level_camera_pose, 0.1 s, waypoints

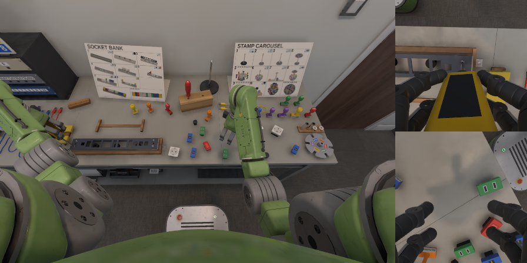R 151 677 371, 0 100 0, -52 0 -85, 64, tips 18 -40 147, 18 40 146, -18 40 146, -18 -40 146. L -613 623 340, 1 100 0, -100 1 -1, 33, tips 19 25 145, 18 -24 146, -18 -22 145, -18 28 145. Base. Camera 802, 0 87 49, 100 0 0
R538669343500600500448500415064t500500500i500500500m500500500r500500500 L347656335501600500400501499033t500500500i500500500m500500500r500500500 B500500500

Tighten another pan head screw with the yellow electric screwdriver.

R538669343500600500448500415063t500499500 L347657335501600499400501499018t498461479i503552462m504548467r504461485
